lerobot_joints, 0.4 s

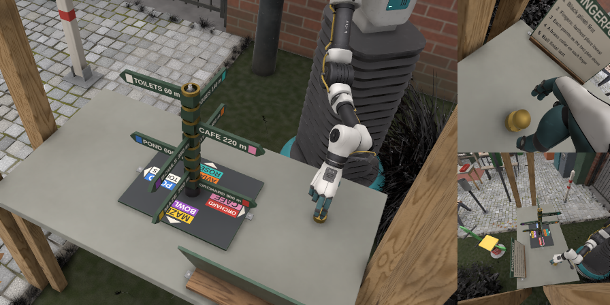R joints 38 15 57 -10 -62 37, 611 -430 72, 0 0 -100, 76 -65 0, 77, tips 15 2 124, 23 94 126, 6 94 125, -10 40 66, -21 39 59. Torso joints 344. Base. Camera 1325 -972 1187, -65 20 -73, 24 97 4
{"j1.pos": 37.5, "j2.pos": 14.7, "j3.pos": 56.6, "j4.pos": -9.8, "j5.pos": -62.2, "j6.pos": 37.4, "grip.pos": 80, "thumb_x.pos": 14.8, "thumb_y.pos": 2.1, "thumb_z.pos": 124.5, "index_x.pos": 23.3, "index_y.pos": 94.2, "index_z.pos": 125.6, "middle_x.pos": 6.3, "middle_y.pos": 94.4, "middle_z.pos": 125.3, "ring_x.pos": -10.1, "ring_y.pos": 40.0, "ring_z.pos": 66.1, "little_x.pos": -21.3, "little_y.pos": 39.4, "little_z.pos": 59.0, "t1.pos": 343.6, "forward.pos": 0.0, "left.pos": 0.0, "turn_left.pos": 0.0}

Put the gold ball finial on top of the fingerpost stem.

{"j1.pos": 37.7, "j2.pos": 13.9, "j3.pos": 46.8, "j4.pos": -11.5, "j5.pos": -52.2, "j6.pos": 39.7, "grip.pos": 66, "thumb_x.pos": 14.8, "thumb_y.pos": 9.0, "thumb_z.pos": 124.2, "index_x.pos": 24.3, "index_y.pos": 88.4, "index_z.pos": 125.5, "middle_x.pos": 7.2, "middle_y.pos": 87.0, "middle_z.pos": 125.3, "ring_x.pos": -10.1, "ring_y.pos": 39.9, "ring_z.pos": 66.1, "little_x.pos": -21.0, "little_y.pos": 39.5, "little_z.pos": 59.1, "t1.pos": 343.6, "forward.pos": 0.0, "left.pos": 0.0, "turn_left.pos": 0.0}
